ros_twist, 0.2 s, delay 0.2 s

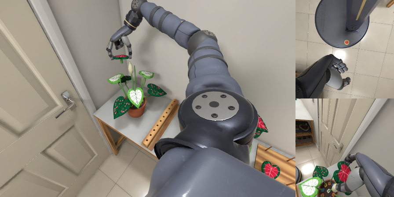R 538 -495 1257, -17 17 -97, 83 56 -4, 68, tips 15 6 125, 24 89 125, 6 89 125, -10 43 57, -22 42 52. L -96 308 594, -61 52 -59, -40 44 80, 21, tips 15 -29 124, 21 -64 125, 4 -65 125, -12 -65 122, -28 -67 109. Base. Head -56 49. Camera 94 -66 1636, 37 -55 -75, -83 -56 0

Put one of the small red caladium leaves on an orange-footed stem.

right_twist: {linear: {x: 0.011, y: -0.169, z: -0.044}, angular: {x: -0.05, y: -0.01, z: -0.28}}
right_gripper: {position: 0.053}
right_thumb: {thumb_x: 0.000, thumb_y: 0.000, thumb_z: 0.000}
right_index: {index_x: 0.000, index_y: 0.000, index_z: 0.000}
right_middle: {middle_x: 0.000, middle_y: 0.000, middle_z: 0.000}
right_ring: {ring_x: 0.000, ring_y: 0.000, ring_z: 0.000}
right_little: {little_x: 0.000, little_y: 0.000, little_z: 0.000}
left_twist: {linear: {x: 0.000, y: 0.000, z: 0.000}, angular: {x: 0.00, y: 0.00, z: 0.00}}
left_gripper: {position: 0.021}
left_thumb: {thumb_x: 0.000, thumb_y: 0.000, thumb_z: 0.000}
left_index: {index_x: 0.000, index_y: 0.000, index_z: 0.000}
left_middle: {middle_x: 0.000, middle_y: 0.000, middle_z: 0.000}
left_ring: {ring_x: 0.000, ring_y: 0.000, ring_z: 0.000}
left_little: {little_x: 0.000, little_y: 0.000, little_z: 0.000}
cmd_vel: {linear: {x: 0.000, y: 0.000}, angular: {z: 0.00}}
head: {pan: 0.00, tilt: 0.00}
